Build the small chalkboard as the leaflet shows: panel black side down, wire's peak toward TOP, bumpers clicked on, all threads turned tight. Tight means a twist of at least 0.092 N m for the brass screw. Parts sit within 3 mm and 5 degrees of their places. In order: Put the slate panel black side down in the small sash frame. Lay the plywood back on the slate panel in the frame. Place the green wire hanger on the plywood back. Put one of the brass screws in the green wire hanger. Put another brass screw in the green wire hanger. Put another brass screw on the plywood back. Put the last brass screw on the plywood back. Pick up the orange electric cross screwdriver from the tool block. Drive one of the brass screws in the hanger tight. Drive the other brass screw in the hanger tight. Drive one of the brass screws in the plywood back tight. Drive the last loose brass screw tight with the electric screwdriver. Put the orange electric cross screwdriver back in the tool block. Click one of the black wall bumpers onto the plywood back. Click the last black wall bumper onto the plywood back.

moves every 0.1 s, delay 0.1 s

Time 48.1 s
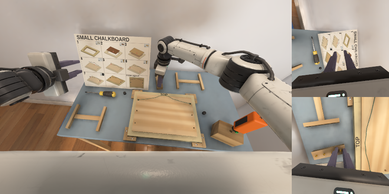C557 R520633362500600500465500406021e561550301 L423578343501552585501415552029e362550241 E500557

hold
hold
hold
hold
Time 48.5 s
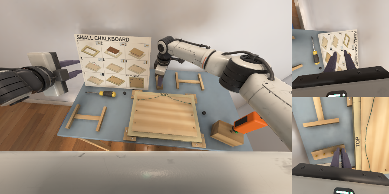C557 R520633362500600500464500407008e561550301 L423578343501552585501415552029e362550241 E500557

hold
R500499500
R500491499
R502484498
R509486494
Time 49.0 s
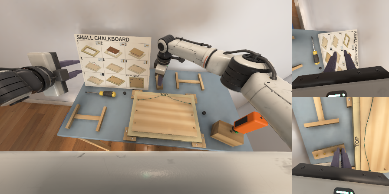C557 R520630361500600501464501407008e563548301 L423578343501552585501415552029e362550241 E500557

R517491487
R528495478e546494492
R536496471499500501500
R540495465
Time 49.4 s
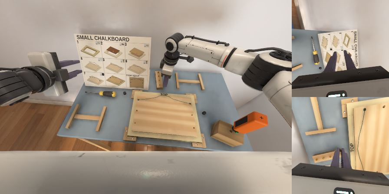C557 R531626353500600501464501407008e581546298 L423578343501552585501415552029e362550241 E500557

R541494463
R542492463
R541491463
R538491465e539489472
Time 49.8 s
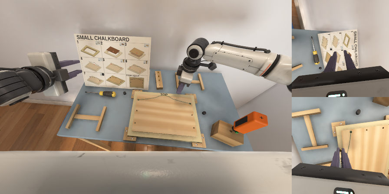C557 R548623337499600501464501407008e604544286 L423578343501552585501415552029e362550241 E500557

R534492468499499499500
R525497477
R516504485
R508510493
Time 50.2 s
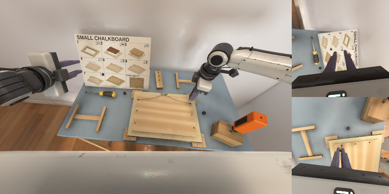C557 R559622326500600500465500406008e614541276 L423578343501552585501415552029e362550241 E500557

R503513498
R500510500
R499505500
hold
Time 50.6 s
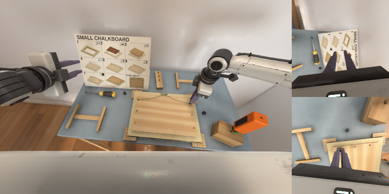C557 R560626325500600500465500406008e614543276 L423578343501552585501415552029e362550241 E500557

hold
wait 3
R500503500
R501506500
R501507500
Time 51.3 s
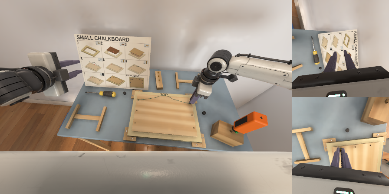C557 R560627325500600500465500406008e614543276 L423578343501552585501415552029e362550241 E500557

R500506500
R499506500
R500506500
R500505500
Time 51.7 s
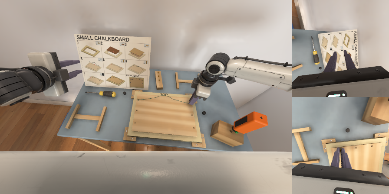C557 R560630325500600500465500406008e614544276 L423578343501552585501415552029e362550241 E500557

R500504500
R500503500
hold
hold
R500501500499500500510
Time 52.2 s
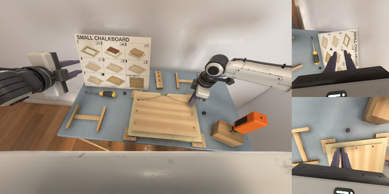C557 R560631326500600500465500406008e614545276 L423578343501552585501415552029e362550241 E500557

R500501500500500500509
R500501500500500500500
hold
R499496501
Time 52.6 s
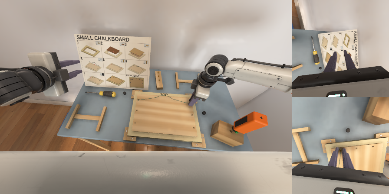C557 R560631325500600500465500406017e613545276 L423578343501552585501415552029e362550241 E500557

R498490502
R493489507500502501504
R486494514501503501500
R478499523501505500500
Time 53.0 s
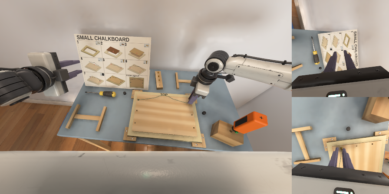C557 R557628329499600500463500407021e611544279 L423578343501552585501415552029e362550241 E500557

R471501531501508501500
R467501536502511502500
R466501537504514503500e467504523
R466501536505516504500e470501519
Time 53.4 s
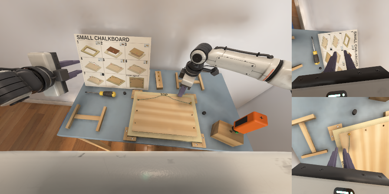C557 R544628343497600503448501414021e598547289 L423578343501552585501415552029e362550241 E500557

R467499536505516505500e471503516
R467497536505515506500
R466494537505514507500
R467493535504512506500
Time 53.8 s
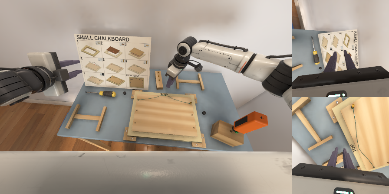C557 R529626359490599511430501429021e584548296 L423578343501552585501415552029e362550241 E500557

R471493531503509504500
R478495525503506503500
R486501516503503502500
R493508509502502501500
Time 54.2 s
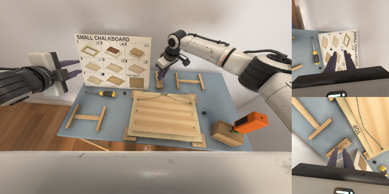C557 R519625370487598515423500436021e572548300 L423578343501552585501415552029e362550241 E500557

R498513504
R500511501
R501506500
hold
